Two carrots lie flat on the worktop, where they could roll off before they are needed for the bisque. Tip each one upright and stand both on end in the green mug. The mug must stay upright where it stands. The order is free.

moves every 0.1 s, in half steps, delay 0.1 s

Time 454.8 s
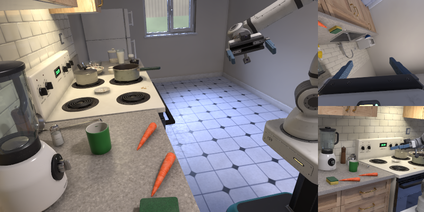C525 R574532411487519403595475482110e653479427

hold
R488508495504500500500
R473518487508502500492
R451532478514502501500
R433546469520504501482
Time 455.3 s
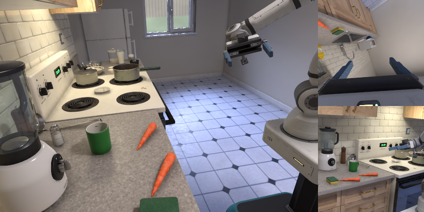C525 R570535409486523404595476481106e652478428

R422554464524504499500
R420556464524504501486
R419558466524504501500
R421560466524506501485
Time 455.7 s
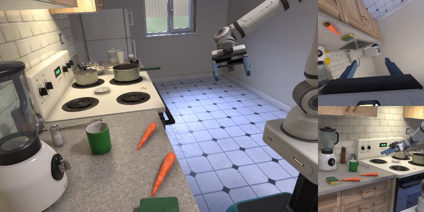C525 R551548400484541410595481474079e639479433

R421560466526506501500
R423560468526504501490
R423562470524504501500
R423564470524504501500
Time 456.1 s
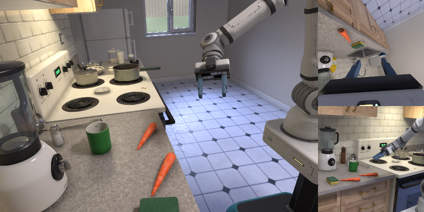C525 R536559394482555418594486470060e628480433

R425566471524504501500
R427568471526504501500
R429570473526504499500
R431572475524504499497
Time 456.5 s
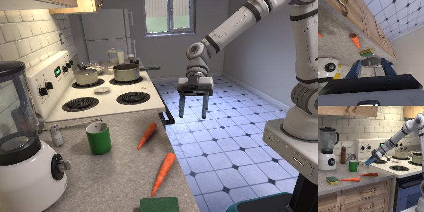C525 R520573387480569430593492465060e613484430

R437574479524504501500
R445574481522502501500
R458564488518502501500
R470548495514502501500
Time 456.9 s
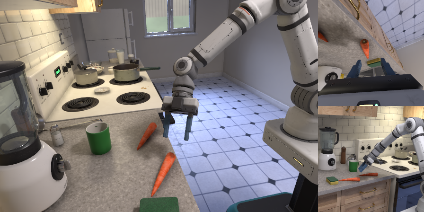C525 R506591383479580444593498463057e595493424

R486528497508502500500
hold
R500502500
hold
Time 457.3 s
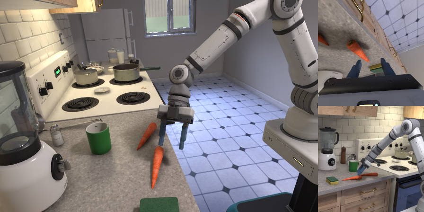C525 R504594382479582447592500462057e593494423

hold
R498500504500500500504
R485498515500496500500
R471496531500494502509
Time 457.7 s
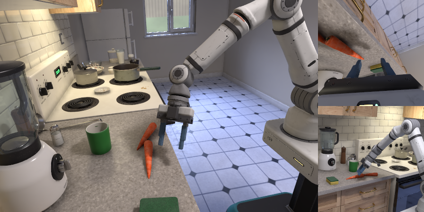C525 R503594383479582447593500463061e592495424

R454496546500492502500
R445494556498490500500
R452496548498490500500
R468498533500494500500
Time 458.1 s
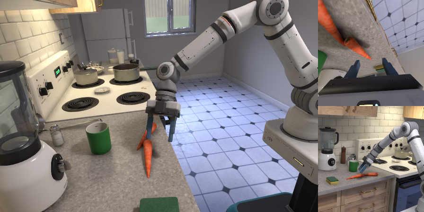C525 R493594394482581445595500469066e584501428

R485498513
hold
hold
hold
hold
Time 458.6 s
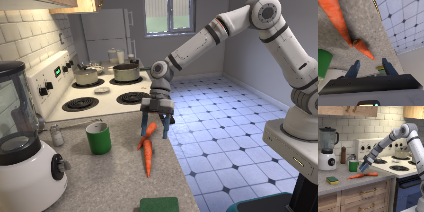C525 R491593396483582445595500470066e582502429

hold
R489502512500492500496
R479506523500482500489
R473526521498476500500
R476542509498474500483
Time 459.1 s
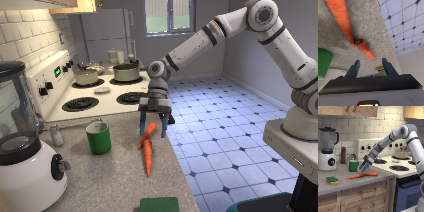C525 R488594399488582444598500478062e577507431

R482550493500482500500
R491546484500492502500
R499534482
R501526488500500500500
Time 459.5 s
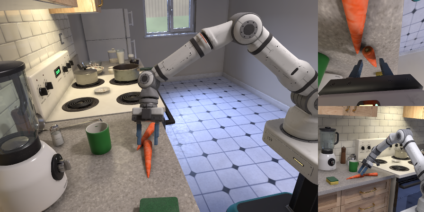C525 R485605397494581442599500490049e570514430

R500514494
R500504498500500500497
hold
R500498500500500500460
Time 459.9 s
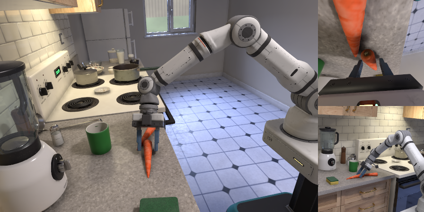C525 R485607396494581442599500490046e569515430

R500498500500500500460
R500498500500500500463
hold
R500500500
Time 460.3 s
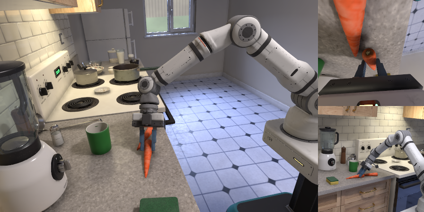C525 R484607396494581442599500490028e569515430

hold
hold
R500476500502498504500
R496448502504492510500
R490422504509482526500
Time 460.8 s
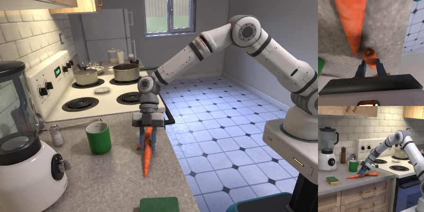C525 R484604396493582443600502491028e571513430

R482414505514472541500
R474412507518466547500
R468418507522462547500
R462424508526462547500
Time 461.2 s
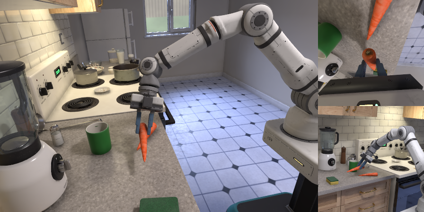C525 R481588397482583448596527510028e578506429

R456424510526464547500
R451428512528464545500
R445432514532462544500
R439438513534462542500
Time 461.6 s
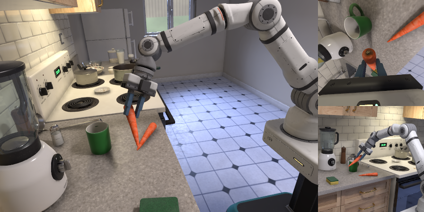C525 R471571399466584458574552543028e582502427

R435442515536464540500
R429448515538466540500
R425452515540466538500
R423460517543466534500
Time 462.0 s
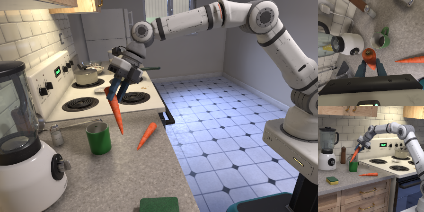C525 R455558403449581471537551578028e576507425

R419468520545466532500
R419480518545468532500
R423490517543470528500
R439500513535478522500
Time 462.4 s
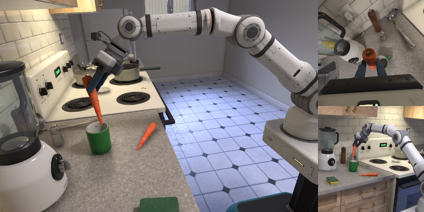C525 R438552407437576482505526596028e566520424

R457506510525486515500
R480502503514492509500
hold
hold
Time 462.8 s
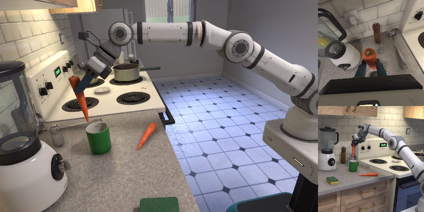C525 R430552408432572488494510599028e562526423

hold
R506514504
R510528506
R510540504
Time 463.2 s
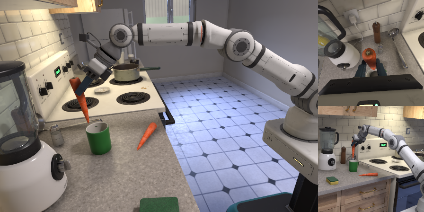C525 R431555409432572488493510599028e563523423

R508548500
R508560498500500498500
R510564496
R510566496
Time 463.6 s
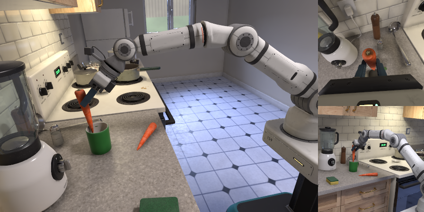C525 R433566409432573488494511599028e565521423

R508562498
R506550500
R506534500500502500514
R504516498
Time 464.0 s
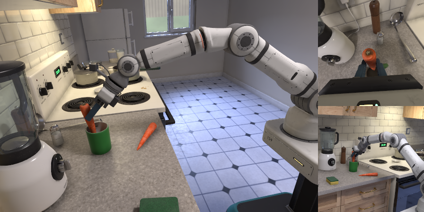C525 R434578409432573488494511599028e565521423

hold
hold
hold
hold
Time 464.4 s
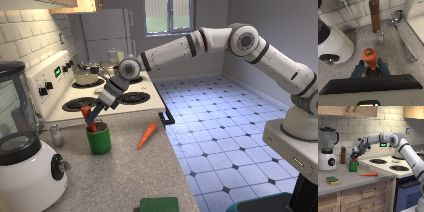C525 R434579408432573488494510599042e565521423

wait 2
R516482505
R534466508496502500500
R553452512482512495500
R563452515468524489504
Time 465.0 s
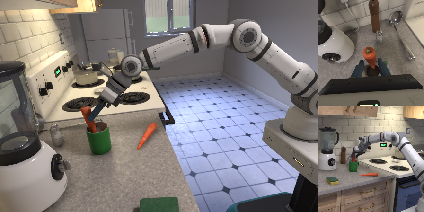C525 R439575409432572487496513599042e571513424

R565464519459534482500
R563480523451540478508
R561496525449544476500
R561504527451544476504
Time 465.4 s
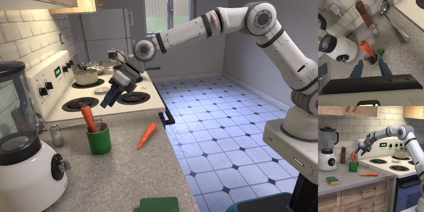C525 R453568414438576480525543587050e581503428

R559510529453544474500
R559516531453544472505
R557520531453546470500
R555522531455546470500
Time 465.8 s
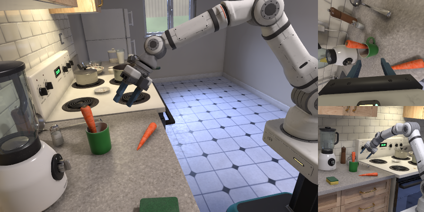C525 R466571420445579472560560553059e587498433

R555524531457546468500
R553528530459546466503
R551530528459546466500
R549534528462546464500
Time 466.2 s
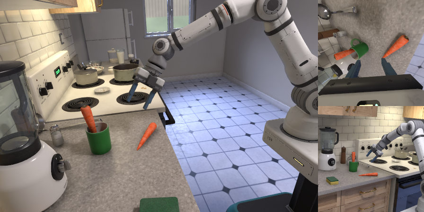C525 R477577426453581464585553508062e591496437

R547536530464546462500
R543540528466546462500
R533546526468546462500
R523548521472542465500
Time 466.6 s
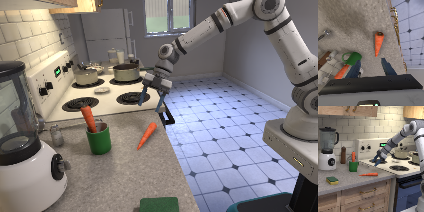C525 R487585432462582457591524465062e590497442

R511542513477532471500
R502528504485522479500
R500514500492512490500
R500504500
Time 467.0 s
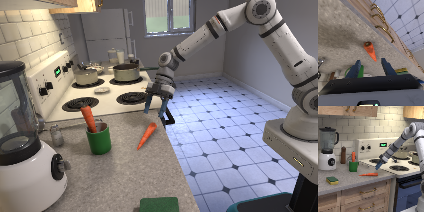C525 R489593435468582452583500444062e586500444

hold
hold
R494518494500500500496
R491536486500500500490
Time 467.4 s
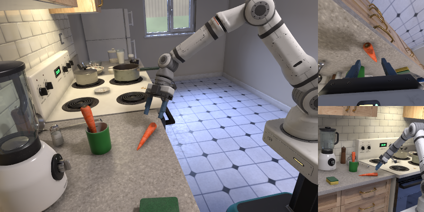C525 R489593435467582452583500444062e586500444

R487550479
R485552477500500500497
R489544481
R493532488
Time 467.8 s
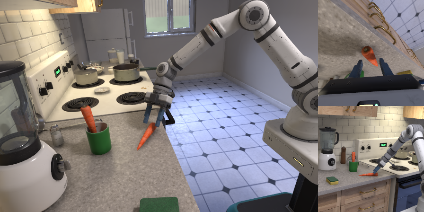C525 R486604430468581452583499444050e580505443

R496516494
hold
hold
R500498500502500500460
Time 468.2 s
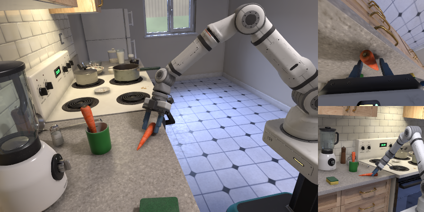C525 R485607429468581452583500444050e579506443

R500498500502500500460
R500500500500500500460
hold
R500500500500500500460
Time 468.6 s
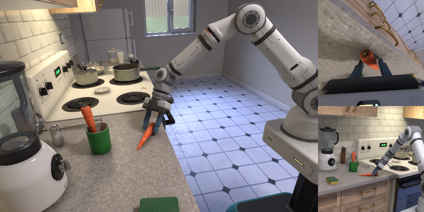C525 R485607429468582452583500444040e579506443

hold
hold
hold
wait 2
R500474500502496504500
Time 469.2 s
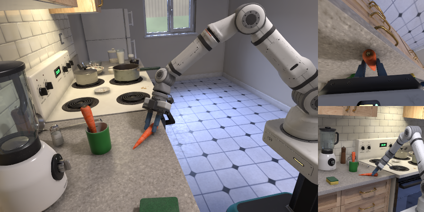C525 R485607429468582452583500444028e579506443

R498448500508492510500
R494428498519480525500
R488424495528468535500
R484424493534462540500
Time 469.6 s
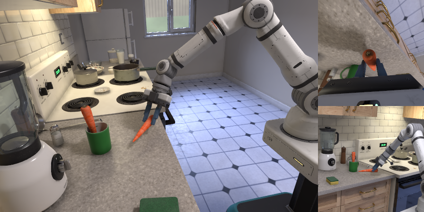C525 R484596429462582457587516454028e584502441

R482430491538462540500
R480432489540464540500
R477434487540464538500
R473436485543464534500
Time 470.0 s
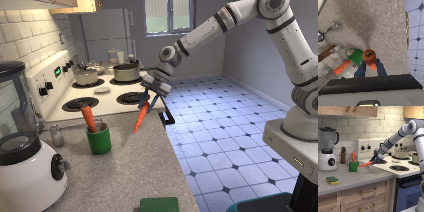C525 R479579426447579469584554494028e594494436

R471438481547464532500
R469440477549464530500
R467442474549466530500
R463446472551466528500
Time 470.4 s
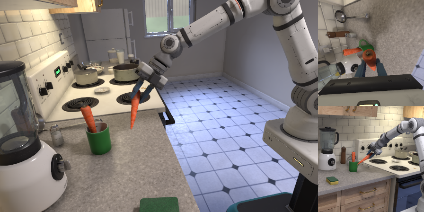C525 R472566422436574481565566537028e597491431

R459450470553468526500
R457454466553470522500
R456458464555470521500
R454464462557470521500
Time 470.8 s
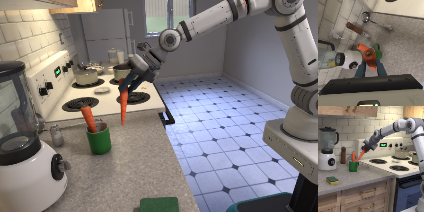C525 R463556415426567494541552575028e596493426

R452472460557472519500
R452482460557474515500
R454490462555478513500
R463498470544482510500
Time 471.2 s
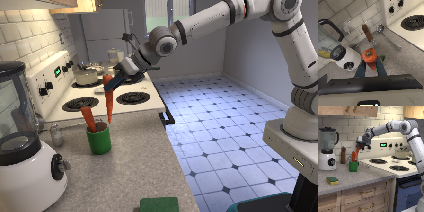C525 R454552407420560504522523595028e591496421

R475504481530488507500
R488502491516494505500
hold
R502498500
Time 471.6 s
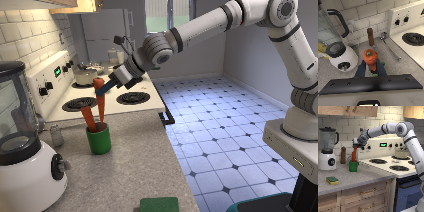C525 R449552403417555509514505599028e587500417

R502500502500500500500
hold
R500502500
R502512502498500500500
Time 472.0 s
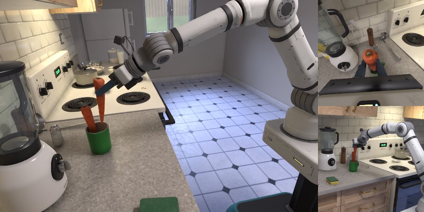C525 R449552403417555509514505599028e587500417

R500526504
R498540504498500498500
R496552502
R496560502
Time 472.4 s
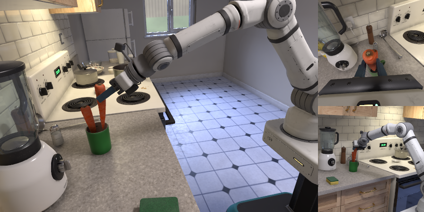C525 R449560404417556509514506599028e584501417

R494564504
R494564504
R494560502
R498546500
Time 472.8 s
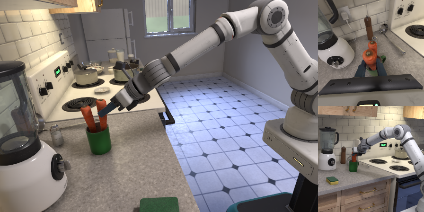C525 R447574405417555509514506599028e579506416

R500530500500500500514
R500514500
hold
hold
